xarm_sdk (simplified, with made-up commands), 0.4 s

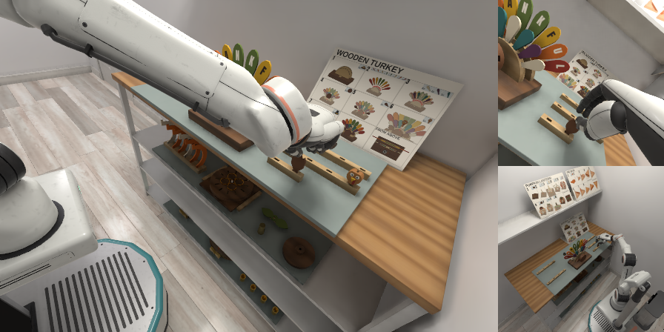R 660 -298 968, 37 9 -93, 90 22 38, 11, tips 22 70 171, 30 102 178, 6 102 178, -14 57 94, -30 56 85. Base. Camera 245 -550 1297, 54 54 -65, 78 -62 12
arm.set_servo_cartesian([659.6, -298.1, 967.7, 157.8, 0.0, 103.9])
arm.set_gripper_position(68)
arm.move_thumb(21.8, 69.9, 171.2)
arm.move_index(30.2, 102.2, 178.0)
arm.move_middle(6.3, 102.0, 178.4)
arm.move_ring(-14.3, 57.1, 94.0)
arm.move_little(-30.2, 55.6, 84.5)
base.move(0.0, 0.0, 0.0)

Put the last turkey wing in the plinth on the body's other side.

arm.set_servo_cartesian([659.2, -298.8, 934.6, 157.8, 0.1, 103.9])
arm.move_thumb(22.3, 69.6, 170.5)
arm.move_index(30.2, 102.0, 178.0)
arm.move_middle(6.8, 101.8, 177.9)
arm.move_ring(-14.4, 57.1, 94.1)
arm.move_little(-30.4, 55.7, 84.1)
